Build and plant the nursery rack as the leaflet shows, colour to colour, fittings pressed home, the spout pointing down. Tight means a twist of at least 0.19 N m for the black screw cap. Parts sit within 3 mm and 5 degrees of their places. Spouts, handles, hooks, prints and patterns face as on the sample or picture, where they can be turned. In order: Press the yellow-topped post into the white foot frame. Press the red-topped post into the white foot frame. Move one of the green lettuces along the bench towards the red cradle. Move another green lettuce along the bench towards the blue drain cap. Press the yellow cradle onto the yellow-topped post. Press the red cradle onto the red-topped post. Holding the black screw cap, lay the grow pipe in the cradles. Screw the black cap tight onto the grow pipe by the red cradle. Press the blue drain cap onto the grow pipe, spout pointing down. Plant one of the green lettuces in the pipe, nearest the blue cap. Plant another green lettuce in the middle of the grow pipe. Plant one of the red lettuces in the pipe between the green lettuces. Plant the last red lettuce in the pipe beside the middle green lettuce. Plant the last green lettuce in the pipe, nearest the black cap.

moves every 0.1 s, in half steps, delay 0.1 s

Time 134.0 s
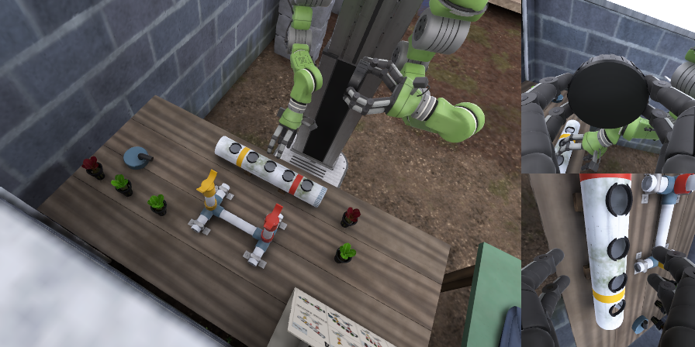C561 R540721402474584453459446427100t519442647i518558647m482558647r482443647e558688506 L575627390412500548546474585075t519546646i518455647m482455647r482545646e640673421

Re499546489 Li502537492m502537492r502463492e497528477
Re499546489 Li502537492m502537492r502463492
R501500502 Li502537492m502537492r502463492
R499504498e500490500 Li502537492m502537492r502463492e502490508
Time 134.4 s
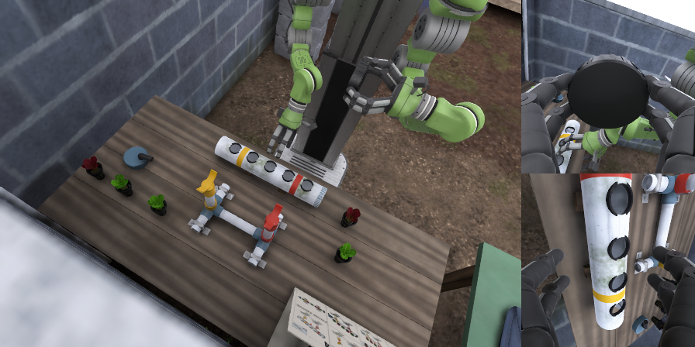C561 R540721403474584453459446427100t519442647i518558647m482558647r482443647e558688506 L575627390412501547546474585075t519546646i518455647m482455647r482545646e640677418

R495512496 Li502537492m502537492r502463492
R490528485502500499500 Li502537492m502537492r502463492
R484546475 Li502537492m502537492r502463492
R482554467502500499500t500503500i500498500m500498500r500502500 Li502537492m502537492r502463492
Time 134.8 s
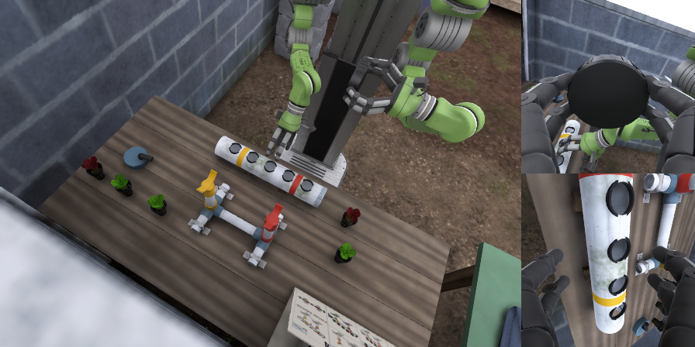C561 R539724401474585454458447426100t519442647i518558647m482558647r482443647e558688505 L575627390412500547546474585075t519546646i518455647m482455647r482545646e640675419

R483556468502500499500t500507501i500491501m500491501r500509501 Li502537492m502537492r502463492
R484554475t500502500i500498500m500498500r500502500 Li502537492m502537492r502463492
R487548480t500498499i500502499m500502499r500498499 Li502537492m502537492r502463492
R490538485t500498499i500503499m500503499r500497499 Li502537492m502537492r502463492
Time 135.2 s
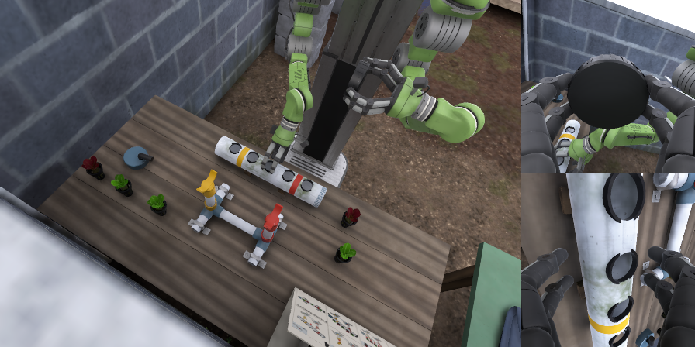C561 R535736394474586455458448425090t519447647i518553647m482553647r482448648e558691499 L575627390412500547546474585075t519546646i518455647m482455647r482545646e640675419

R492526489 Li502537492m502537492r502463492
R496516493 Li502537492m502537492r502463492
Li502537492m502537492r502463492
R501500502 Li502537492m502537492r502463492
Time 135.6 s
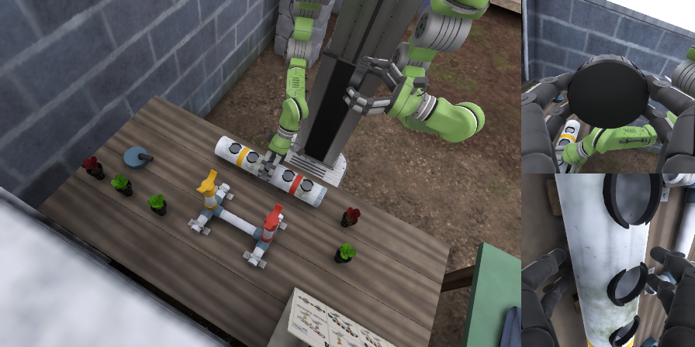C561 R533743391474586455458448426095t519445646i518556647m482556647r482445647e558693496 L575627390412501547546474585075t519546646i518455647m482455647r482545646e640675419

Li502537492m502537492r502463492
Rt500508500i500494500m500494500r500506500 Li502537492m502537492r502463492
Rt500513500i500489500m500489500r500511500 Li502537492m502537492r502463492
Rt500512500i500488500m500488500r500512500 Li502537492m502537492r502463492
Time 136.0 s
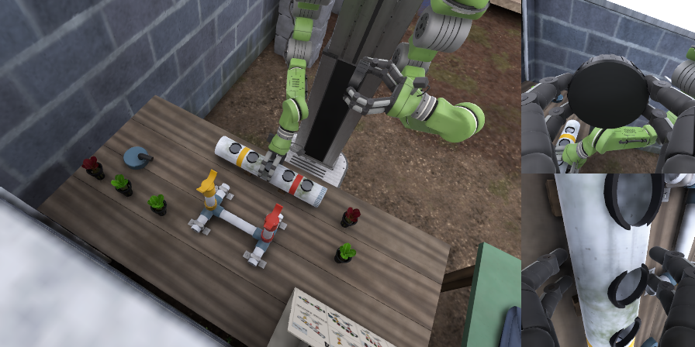C561 R533743391474585455458448426088t519449646i518553647m482553647r482448647e558693496 L575627390412500548546474585075t519546646i518455647m482455647r482545646e640675419

Ri500489500m500489500r500510500 Li502537492m502537492r502463492
Rt500492500i500501500m500501500r500501500 Li503537492m503537492r503463492
Rt500514499i500469495m500469495r500530495 Li503537492m503537492r503463492
Rt500538491i500442479m500442479r500558478 Li503537492m503537492r503463492
Rt500553480i500428458m500428458r500573457 Li503537492m503537492r503463492
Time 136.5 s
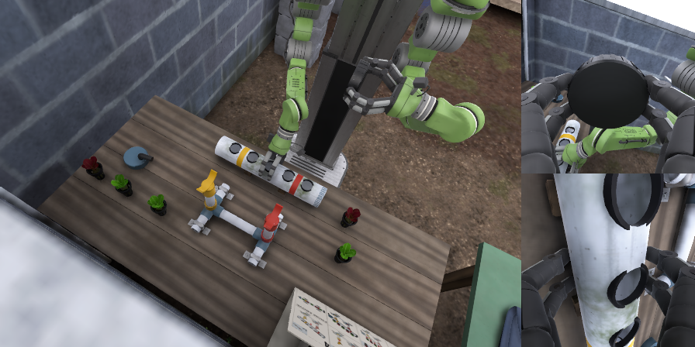C561 R533743391474585455458448426076t519453647i518545646m482545646r482454647e558693496 L575627390412500548546474585075t519546646i518455647m482455647r482545646e640675419

Ri500430459m500430459 Li503537492m503537492r503463492
Rt500550482i500431462m500431462r500571460 Li503537492m503537492r503463492
Rt500546484i500433465m500433465r500568465 Li503537492m503537492r503463492
Rt500544486i500436469m500436469r500565468 Li503537492m503537492r503463492
Rt500541488i500438472m500438472r500563472 Li503537492m503537492r503463492
Rt499540489i500440474m500440474r500561474 Li503537492m503537492r503463492
Rt499539490i500441475m500441475r500560475 Li503537492m503537492r503463492
R501490502t500538490i500442476m500442476r500559476 Li503537492m503537492r503463492
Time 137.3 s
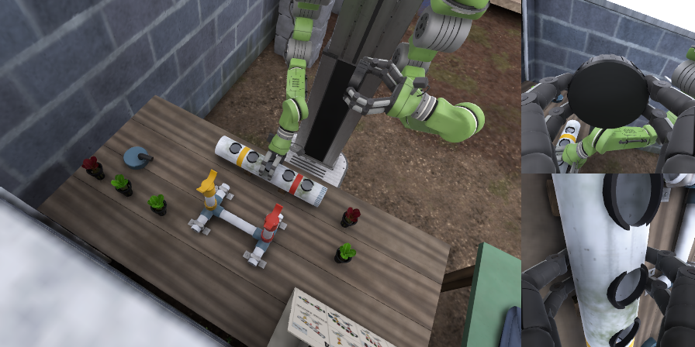C561 R533743391474585455458448426072t519456646i518544646m482544646r482456646e558693496 L575627390412500548546474585075t519546646i518455647m482455647r482545646e640675419

R501478502 Li503537492m503537492r503463492
R497452499 Li503537492m503537492r503463492
R494426497i500441476m500441476r500560475 Li503537492m503537492r503463492
R486406494 Li503537492m503537492r503463492
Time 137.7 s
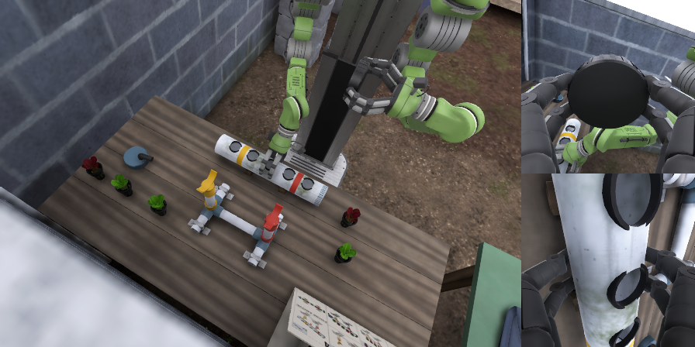C561 R533739391474585455458448426072t519456646i518544646m482544646r482456646e558692496 L575627390412500548546474585075t519546646i518455647m482455647r482545646e640675419

R476402490498500501500 Li503537492m503537492r503463492
R474418489 Li503537492m503537492r503463492
R480442493 Li503537492m503537492r503463492
R487468498 Li503537492m503537492r503463492
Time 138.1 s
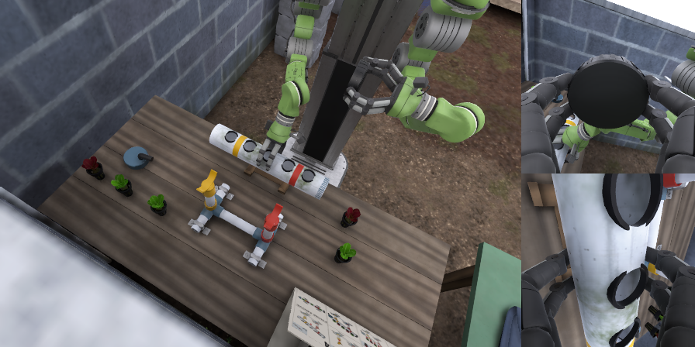C561 R529721389474585454458447426072t519456646i518544646m482544646r482456646e557688491 L575627390412500548546474585075t519546646i518455647m482455647r482545646e640675419

R496486500 Li503537492m503537492r503463492
Li503537492m503537492r503463492
R502496504 Li503537492m503537492r503463492
Li503537492m503537492r503463492
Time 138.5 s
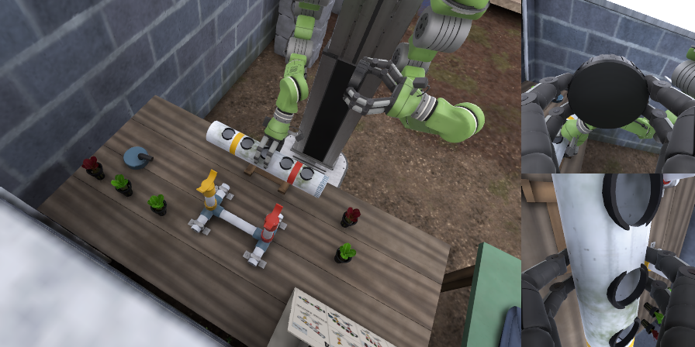C561 R527717388474585454458448426072t519456646i518544646m482544646r482456646e557687489 L575627390412500548546474585075t519546646i518455647m482455647r482545646e640675419

Li503537492m503537492r503463492 B503502500
Li503537492m503537492r503463492 B510511500
Li503537492m503537492r503463492 B521523500
R503500494500500500500 Li503537492m503537492r503463492 B531533501
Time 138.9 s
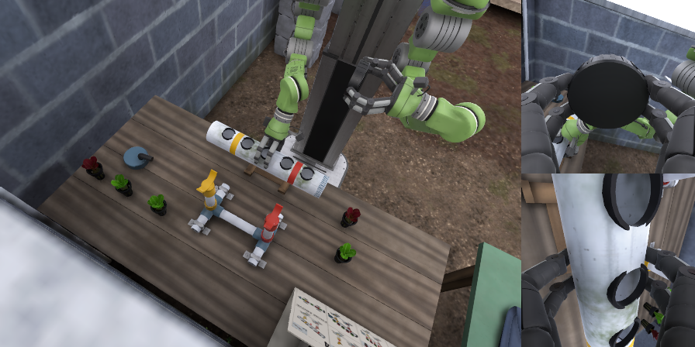C561 R527717387474585454458447426072t519456646i518544646m482544646r482456646e558687487 L575626389412501547546474585075t519546646i518455647m482455647r482545646e641675417

R509500486 Li503537492m503537492r503463492 B538540501
Li503537492m503537492r503463492 B540543501
Li503537492m503537492r503463492 B538541501
Li503537492m503537492r503463492 B532534501
